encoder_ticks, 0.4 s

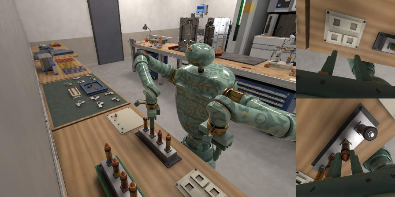R joints 137 10 -122 102 144 -74 130, 446 -23 131, 0 0 -100, -58 -81 -1, 21. L joints 126 69 -94 114 153 -130 94, 424 339 209, 0 -1 -100, 1 -100 1, 40. Torso joints 264. Base. Camera 865 565 700, -49 -73 -48, -82 57 -2
3604,2159,662,3212,3685,1211,3526,21,3476,2838,977,3349,3793,571,3117,40,264,0,0,2048

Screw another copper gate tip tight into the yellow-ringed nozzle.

3688,2095,555,3213,3775,1323,3917,31,3476,2837,977,3349,3793,571,3117,40,264,0,0,2048
